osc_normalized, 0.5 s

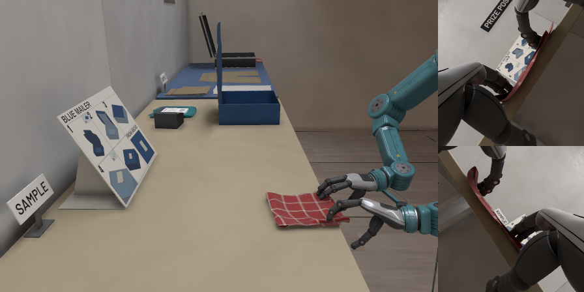R 468 -78 -16, 74 1 -67, 63 34 70, 76, tips 15 1 124, 21 92 125, 5 92 125. L 467 63 -17, 74 0 -67, -63 34 -70, 76, tips 15 -1 125, 21 -92 125, 4 -92 126. Base. Camera 723 889 503, 6 -94 -34, -100 -6 -2

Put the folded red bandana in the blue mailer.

[0.006, 0.011, 0.024, 0.000, 0.000, 0.000, -0.52, 0.000, 0.009, 0.000, -0.001, -0.010, -0.001, 0.000, 0.000, 0.000, 0.007, -0.001, 0.029, -0.004, -0.002, 0.000, -0.50, 0.000, 0.009, 0.000, -0.002, -0.003, -0.002, 0.000, -0.001, -0.006, 0.000, 0.000, 0.000]
